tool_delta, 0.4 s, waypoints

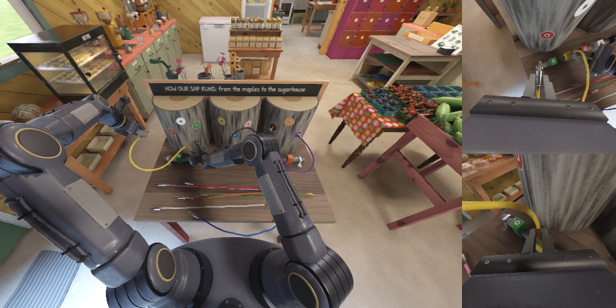R -224 684 578, -58 50 65, 75 0 66, 12. L -414 495 536, 18 90 40, 90 1 -43, 14. Base. Head 0 50. Camera 773, 0 77 64, 100 0 0

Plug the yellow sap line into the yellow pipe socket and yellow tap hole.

R477500510501496500488 L499501499500500500486 B500500500
